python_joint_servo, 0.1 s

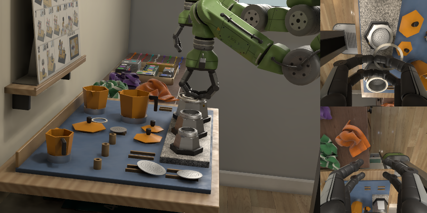R joints 35 -18 91 43 114 156 -102, 418 -431 1021, 0 1 -100, -100 -1 0, 45, tips 19 -30 147, 18 31 146, -18 30 147, -18 -30 146. L joints -23 -42 75 84 115 156 -43, 355 74 955, 0 -3 -100, 100 0 0, 0, tips 18 8 131, 18 -7 131, -18 -6 131, -18 6 131. Torso joints 763. Base. Camera 340 1568 1329, 8 -96 -26, -99 -10 8
right.servo_j([0.610, -0.314, 1.587, 0.742, 1.985, 2.716, -1.782])
right.gripper.move(0.045)
right.move_thumb(0.019, -0.030, 0.147)
right.move_index(0.018, 0.031, 0.146)
right.move_middle(-0.018, 0.030, 0.147)
right.move_ring(-0.018, -0.030, 0.146)
left.servo_j([-0.399, -0.741, 1.311, 1.465, 2.002, 2.722, -0.753])
left.gripper.move(0.000)
left.move_thumb(0.018, 0.008, 0.131)
left.move_index(0.018, -0.007, 0.131)
left.move_middle(-0.018, -0.006, 0.131)
left.move_ring(-0.018, 0.006, 0.131)
torso.move(0.763)
base.move(0.000, 0.000, 0.000)

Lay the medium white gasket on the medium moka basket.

right.servo_j([0.609, -0.313, 1.586, 0.743, 1.985, 2.715, -1.781])
right.move_index(0.018, 0.030, 0.146)
right.move_middle(-0.018, 0.031, 0.147)
left.servo_j([-0.326, -0.815, 1.285, 1.538, 2.017, 2.675, -0.797])
left.move_thumb(0.018, 0.006, 0.129)
left.move_index(0.018, -0.004, 0.130)
left.move_middle(-0.018, -0.002, 0.129)
left.move_ring(-0.018, 0.001, 0.129)
